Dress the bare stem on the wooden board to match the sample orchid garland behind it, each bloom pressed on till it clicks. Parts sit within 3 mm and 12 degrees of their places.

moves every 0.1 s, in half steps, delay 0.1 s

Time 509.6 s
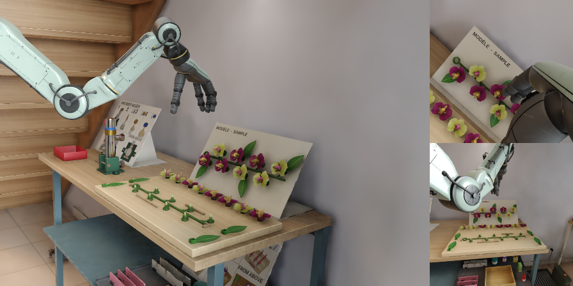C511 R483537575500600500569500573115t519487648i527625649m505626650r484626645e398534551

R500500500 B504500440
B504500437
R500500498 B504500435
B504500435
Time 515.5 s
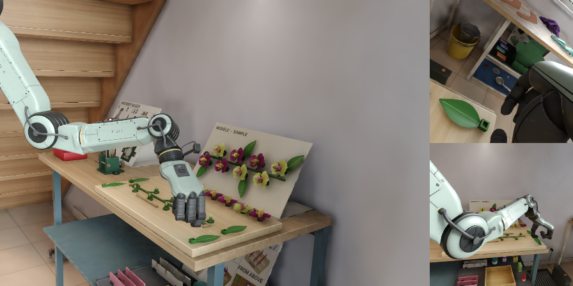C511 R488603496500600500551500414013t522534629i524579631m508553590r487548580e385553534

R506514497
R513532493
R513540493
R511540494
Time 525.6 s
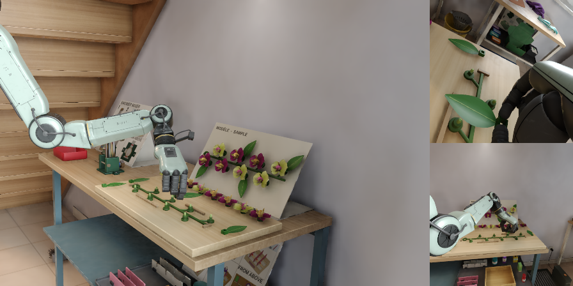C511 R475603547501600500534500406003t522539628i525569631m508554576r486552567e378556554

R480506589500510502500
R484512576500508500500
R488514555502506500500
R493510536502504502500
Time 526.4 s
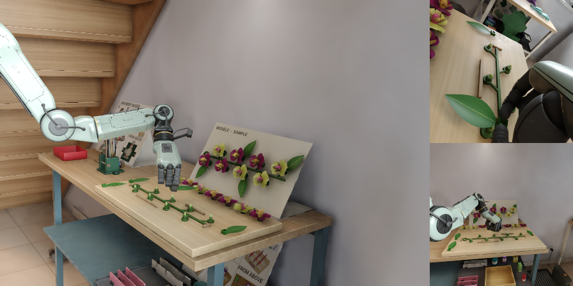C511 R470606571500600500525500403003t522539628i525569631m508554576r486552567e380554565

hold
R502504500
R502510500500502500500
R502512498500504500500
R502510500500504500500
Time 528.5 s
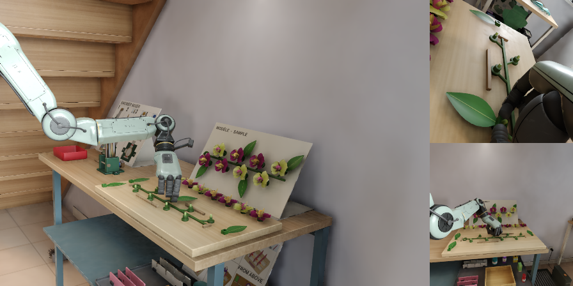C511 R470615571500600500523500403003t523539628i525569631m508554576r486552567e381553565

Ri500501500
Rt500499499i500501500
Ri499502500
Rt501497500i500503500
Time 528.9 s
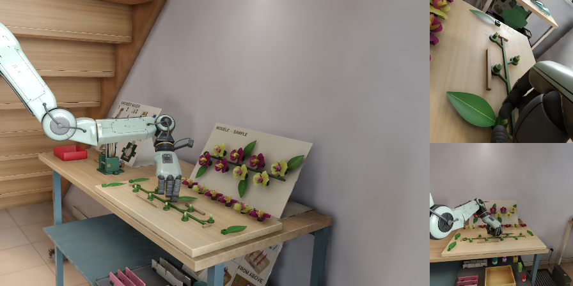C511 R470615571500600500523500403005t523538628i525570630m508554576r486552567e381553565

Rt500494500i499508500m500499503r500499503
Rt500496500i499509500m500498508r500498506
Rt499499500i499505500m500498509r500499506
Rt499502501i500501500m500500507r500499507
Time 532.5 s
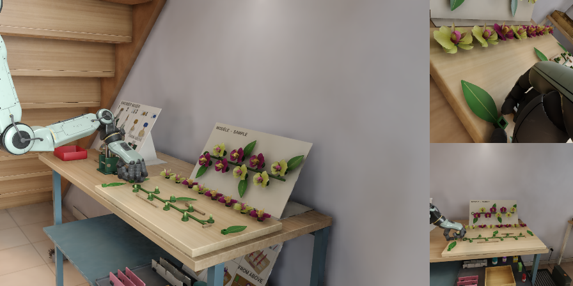C511 R427616619500600500588500453013t522534629i524579630m508553589r486548579e346565561

hold
Rt500502500i500499500
Rt500505500i500496500
hold
Ri500496500
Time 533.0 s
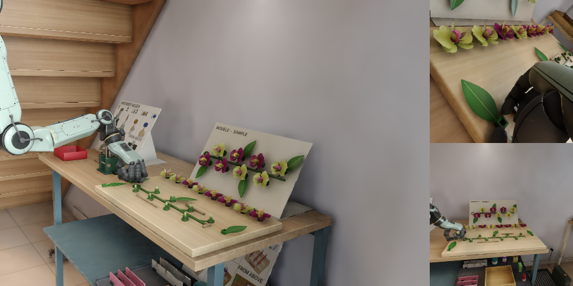C511 R427616619500600500588500453010t523536629i524577630m508553589r486548579e346565561

Ri501496500
Rt500501500i501496500
Rt499502500i500496500
Rt500498500i499500500
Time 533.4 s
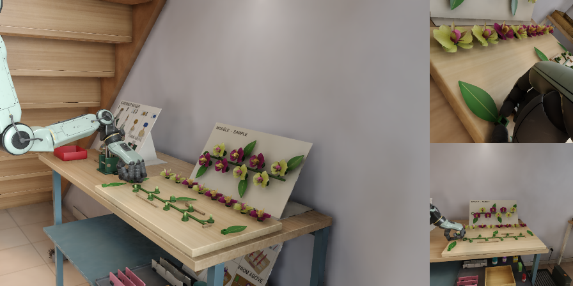C511 R427616619500600500588500453005t522539629i524573630m508553589r486548579e346565561

Rt500500499i500499499m500500499
Rt501503498i501497498m500499496r500500497
Rt501506498i501494498r500500496
Rt500503499i500496499m500500496
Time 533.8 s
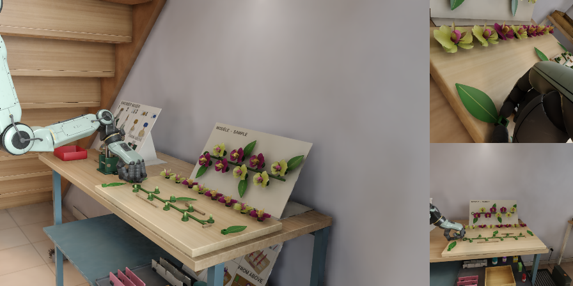C511 R427616619500600500588500453004t522539628i524572630m508553588r486548578e346565561

Ri500498500m500500496r500500497
Ri500497499m500500496r500500497
Rt501503499m500500496r500500497
R498500500500500500500t501504498i501496498m500500496r500501497
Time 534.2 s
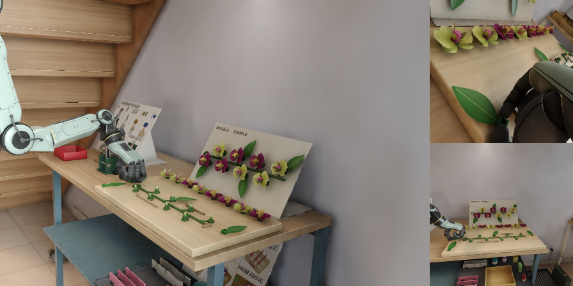C511 R427616619500600500588500453003t522540628i524571630m508552582r487548574e346565561

R498490500m500500496r500501497
R500476498t501505498i501495498m500501497r500501497
R502460500t500503499i500496499m500501498
R502452500500498500500t501501500i500498500m500501500r500502499
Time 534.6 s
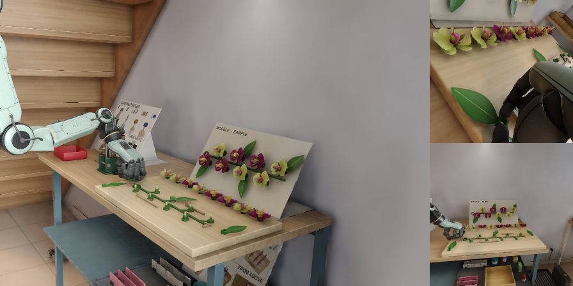C511 R427614619500600500589500453002t522540628i525570630m508553577r486549570e346565561

R502452498500492500500m500500502r500501501
R503462493500482500500
R504478489500470500500m500500502r500499502
R505494483500458500500t500503500
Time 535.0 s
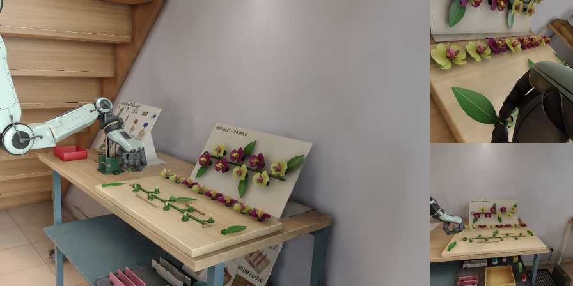C511 R427604619500600500592500460003t523539628i524570630m508553578r486551570e346565560

R508500478500446500500t500503499i500497498
R510500476500438500500t500504499m500500499r500501499
R510500476500436500500i501496498m500500498r500501498
R508500476502440498500t501505498i501495498m500500498r500501498
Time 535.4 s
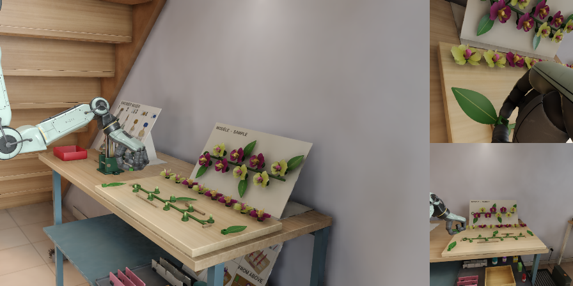C511 R429603614499600500600501498003t522540628i524570630m508553579r486550571e340567551

R508500478502444498500m500500498r500501498
R508500478502446500500
R508500478502446500500t501506498i501495498
R508500480500446500500
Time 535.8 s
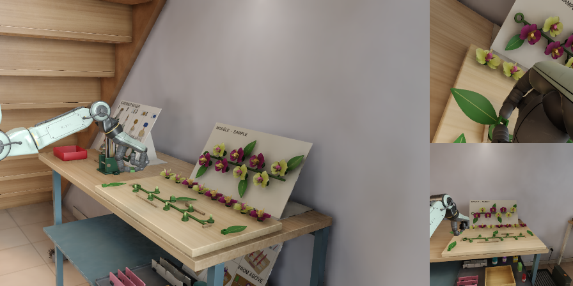C511 R430603609500600500591500541003t522540628i524570630m508554577r486552568e336568546

R508500480500446500500
R508500478500446500500
R508500478500444500500
R508500478500440500500
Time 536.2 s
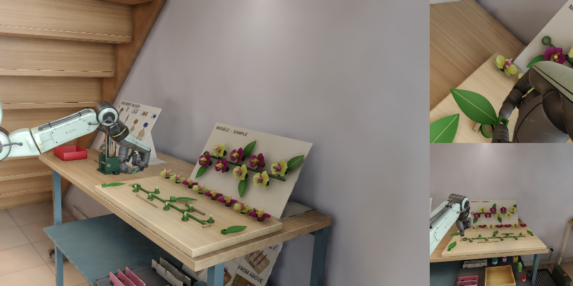C511 R432603605500600500567500574002t522540628i525570630m508553576r486552568e339567546

R512500475500438502500
R511502473498436502500
R509500474498434500500
R510502476500436500500
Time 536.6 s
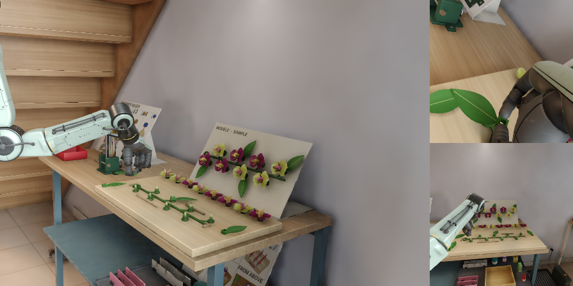C511 R434603600501600500526500597002t522540628i525570630m508553576r486552568e350566548

R508508478498444502500
R507512482498456502500
R504512489498468502500
R503510493498482502500
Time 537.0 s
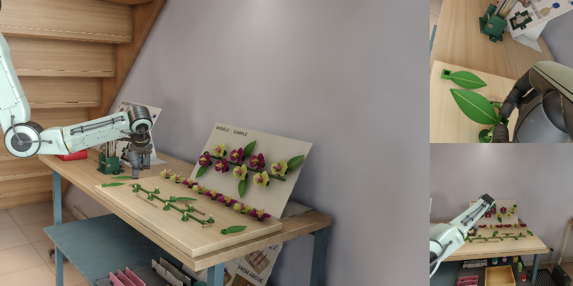C511 R436605595501600501484499599002t522540628i525570630m508553576r486552568e363563549

R502504498498492500500
R500500500t501505498m500501499r500500499
Rt501503499i500497499
Rt501502499m500500502r500499501
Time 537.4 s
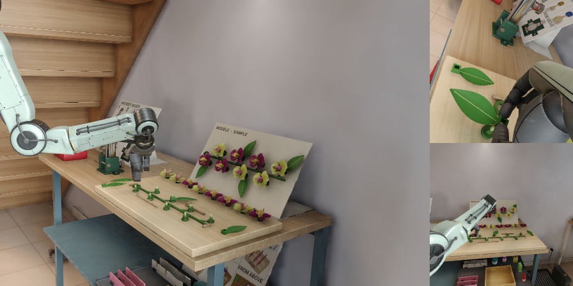C511 R436606594500600500475500597002t522540628i525570630m508554576r486552568e366562549

R500502500m500499503r500499503
R500506500m500499504r500499503
R500510500r500499503
R500512500
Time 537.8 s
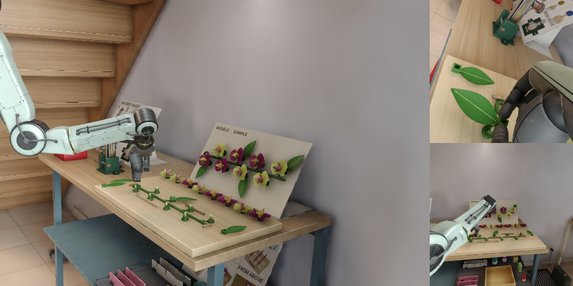C511 R436606594500600500475500597003t522540629i524570631m508553579r486551570e366562549

R500512500
R500512500
R500510500
R500510500
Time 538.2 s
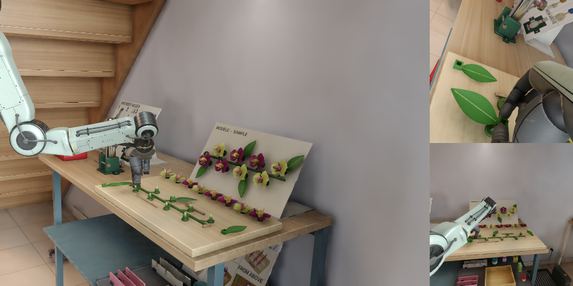C511 R436609594500600500475500597003t522540629i524570631m508553580r487550572e365562549

R500512500
R500512500
R500510500
R500510500
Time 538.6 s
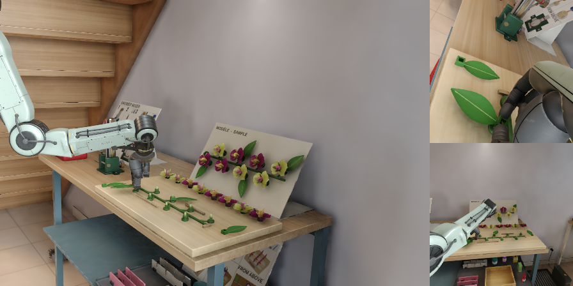C511 R436612594500600500475500597003t522540629i524570631m508553580r487550572e365562549

R500510500
R500512500
R500510500
R500506500
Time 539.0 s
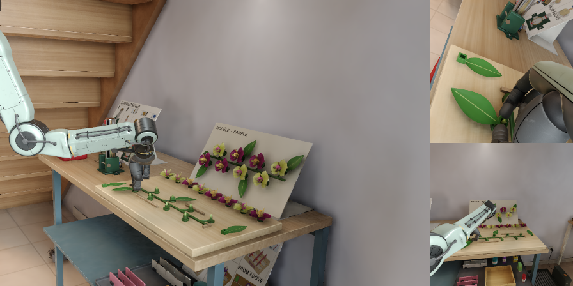C511 R436614594500600500475500597003t522540628i524570631m508553580r487550572e365562549

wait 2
Rt500502499i500498499
Rt500501500i500499500
Rt500499500i500501500
hold
Rt500499500i500502500
Rt500499500
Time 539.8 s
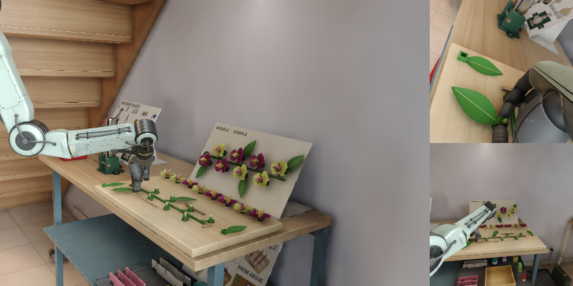C511 R436615594500600500475500597005t522538629i524571630m508553580r487550572e365562549

Rt500495500i499505500
Rt501494500i499507500m500499504r500499504
Rt500496500m500499506r500499506
Rt500501500i500502500m500500507r500499506
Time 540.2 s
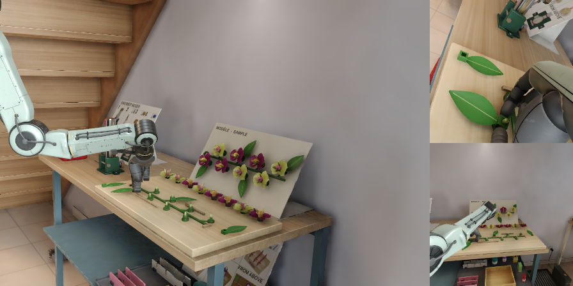C511 R436615594500600500475500597011t522534628i524576630m508553581r487549573e365562549

R500496500m500500505
R500490500r500500502
R500482500
R500474500m500500501r500500501
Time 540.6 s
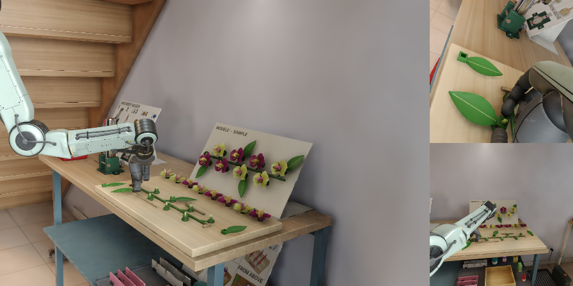C511 R436614594500600500475500597011t522535628i524578630m508552589r487548579e365562549

R494464503t500499500i500501500
R485456509500498500500
R468460516500494500500
R450476524500492502500
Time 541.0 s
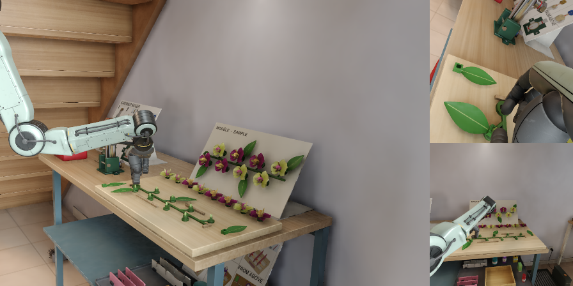C511 R435606595501600500474500597012t522534628i524579630m508552589r487548580e364562550

R440492529500490502500
R437498532500488502500
R444500529500490500500
R459500520500492500500
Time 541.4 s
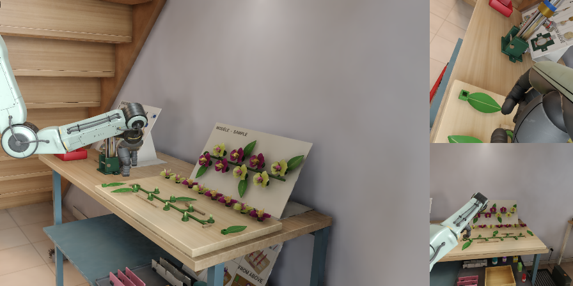C511 R423603601500600500467500594012t522534628i524579630m508552589r487548580e357564550

R476500513
R491500506
hold
hold
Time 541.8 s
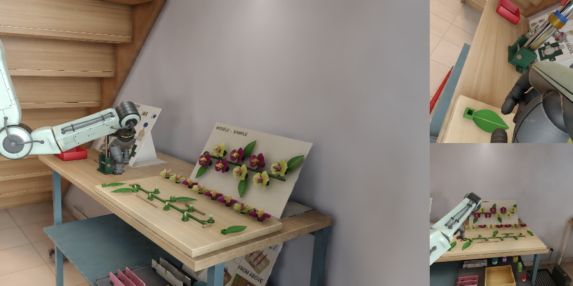C511 R417603604501600500464501593012t522534628i524579630m508552589r487548580e353565550

R473514499500498502500
R449528497500496500500
R449542497
R463548499500498500500
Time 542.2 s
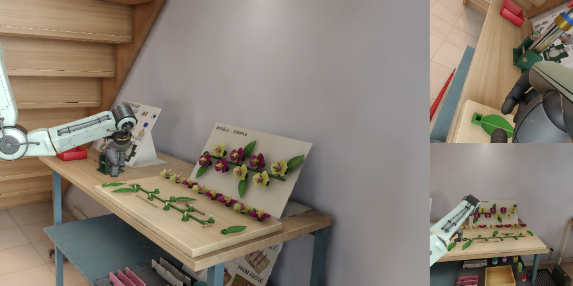C511 R411606604500600500463500593012t522534628i524579630m508552589r487548580e348566549

R482540501
R496528501
R500518500
R500512500
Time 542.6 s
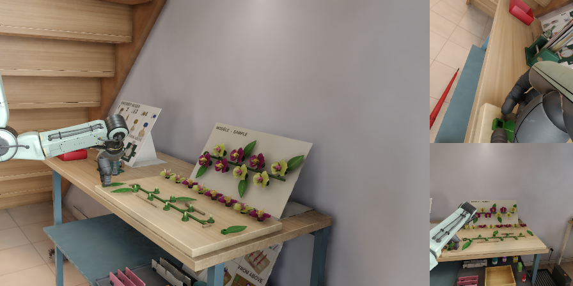C511 R406615604500600500462500592012t522534628i524579630m508552589r487548580e343567547

R500506500
hold
Rt500501501i500499501
Rt500505500i500496501
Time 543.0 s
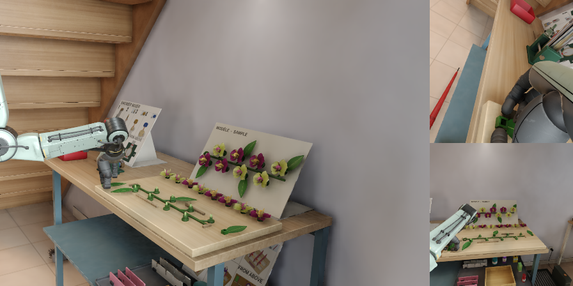C511 R406616604500600500462500592012t522534628i524579630m508552589r487548580e343567547

hold
Ri500495501
Ri500495500
Ri501495500
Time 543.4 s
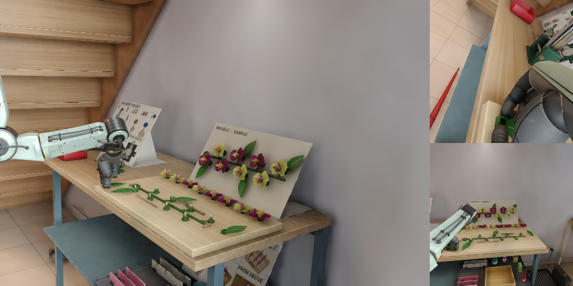C511 R406616604500600500462500592006t522539628i524574630m508552589r487548580e343567547

Rt500501500i501495500
Rt500499500i500499500
Rt500501499i500498499m500500498r500500498
Rt501504498i501497498m500499496r500500496
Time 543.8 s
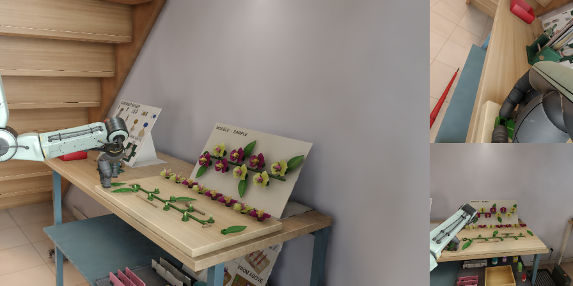C511 R406616604500600500462500592004t522538629i524570631m508552589r487548580e343567547

hold
Rt501506498i501495498m500500496r500500496
Rm500500496r500500497
Ri500494498m500500496r500500497
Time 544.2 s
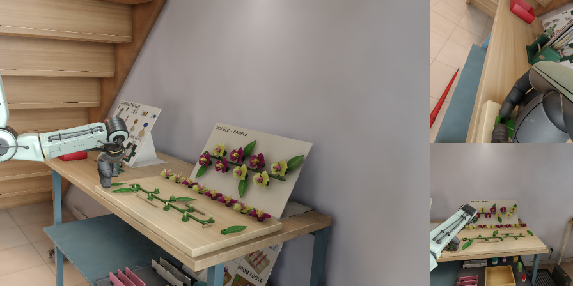C511 R406616604500600500462500592002t523540628i525570630m508552584r487549574e343567547

Rm500500496r500501497
R500498500m500500496r500501497
R500488500m500500496r500501497
R502474500
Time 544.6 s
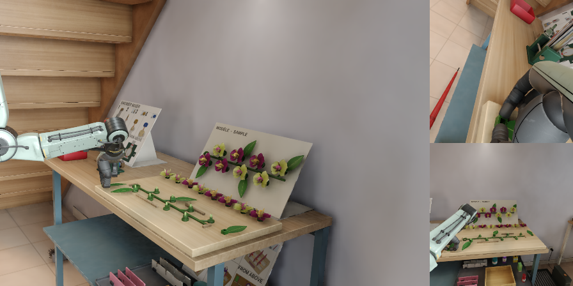C511 R406616604500600500462500592002t523540628i524570631m508552579r487550571e343567547

R507460495500508500500m500501498r500501498
R512454488500516500500
R523456479500528500500
R533462471500540500500m500502499r500501499
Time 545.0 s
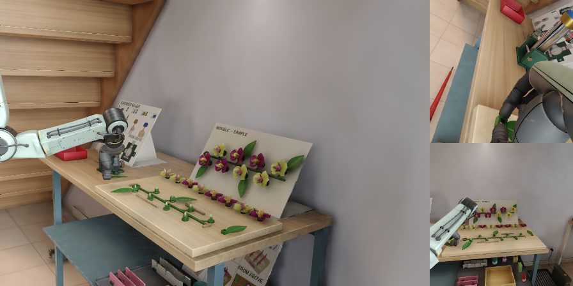C511 R408607602500600500470500595002t523540628i524570631m508553576r487551568e343567547

R542478466500552500500
R548494461500560500500
R549502456500564500500
R551500456500564500500
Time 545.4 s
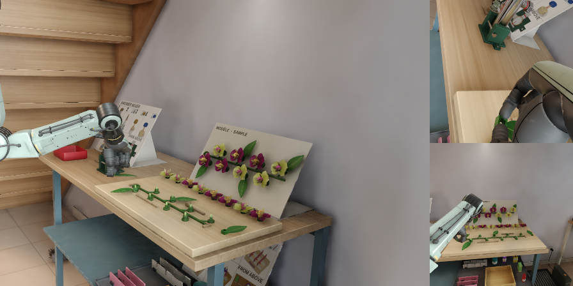C511 R418603594499600500511500599003t523540628i524570631m508554575r487551567e340567545

R551502456498564498500
R551502458498564498500
R551502458500564498500
R549500458500564498500
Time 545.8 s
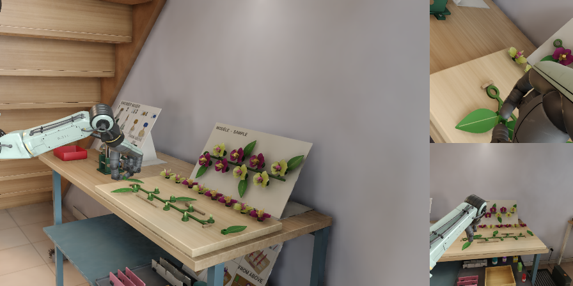C511 R429603585499600501556500583003t523540628i524570631m508554575r487551567e335568544

R551500456498564498500
R551500456498564498500
R551502458498564498500
R551502458498564498500
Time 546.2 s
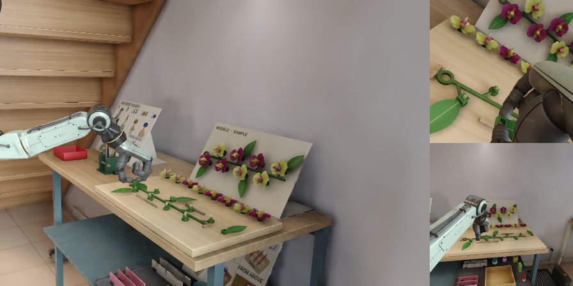C511 R440603575499600501588500547003t523540628i524570631m508554575r487551567e334568543

R551500458498564498500
R551500458498562498500
R551500458496562499500
R551500458496564499500
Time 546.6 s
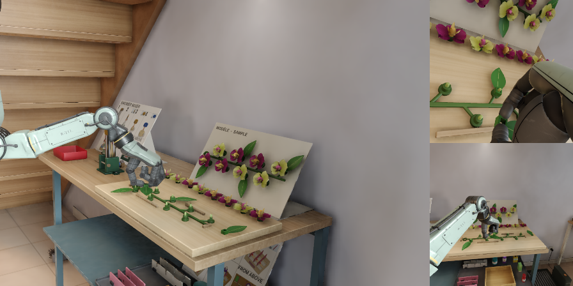C511 R451603565499600501600501501003t523540628i524570631m508554575r487551567e339568544

R551500458498564498500
R550502460498562498500t499504499i501494497
R544506463498556500500
R537510469498548500500
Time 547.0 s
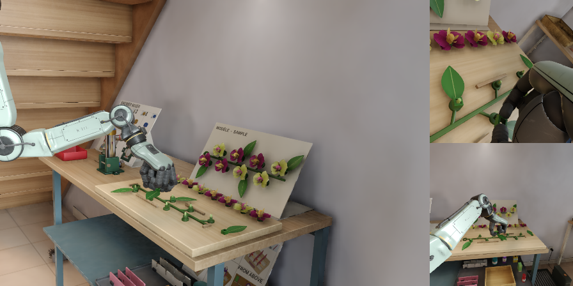C511 R462603556500600501589500455003t523540628i524570631m508554575r487551567e350566547

R529514478496534501500
R518514486496522501500
R509508494498512500500
hold
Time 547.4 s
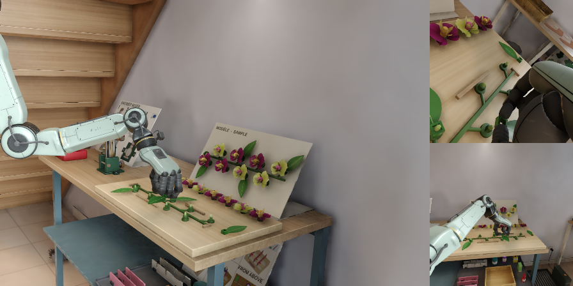C511 R467606552500600500576500435003t522540628i524570631m508554575r487551567e359564549

hold
R498500500
hold
R500498500
Re500510500
Re502520500
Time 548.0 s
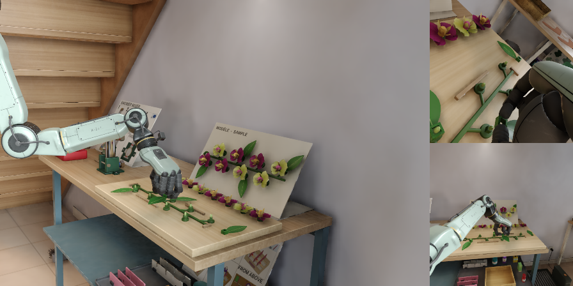C511 R468606552500600500576500435003t522540628i524569631m508554575r487551567e359564549

Re504526501
Re506528501
R500498500500500500500e506532501
R500498500e509534502
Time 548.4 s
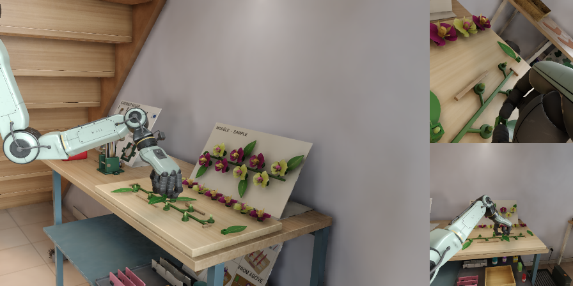C511 R468606552500600500576500435003t522540628i524569631m508554575r487551567e360569549

Re511536502
Re513536504
Re515536503
Re515534503
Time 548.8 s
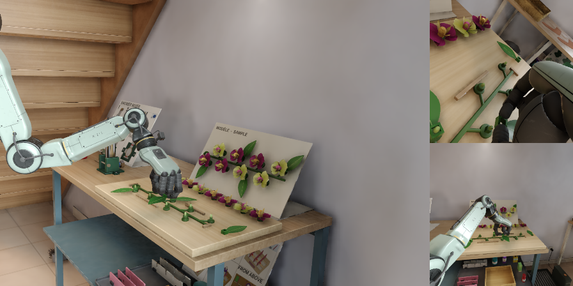C511 R467606552500600500576500435003t522540628i524569631m508554575r487551567e362577550

R500500500e513532504
Re513526502
R500500500e511522502
Re509516502
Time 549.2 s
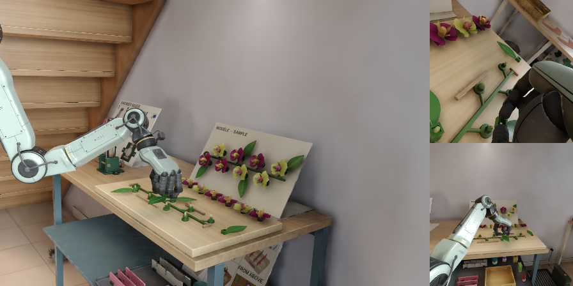C511 R467606552500600500576500435003t522540628i524569631m508554575r487551567e365584551

R500502500
hold
hold
hold
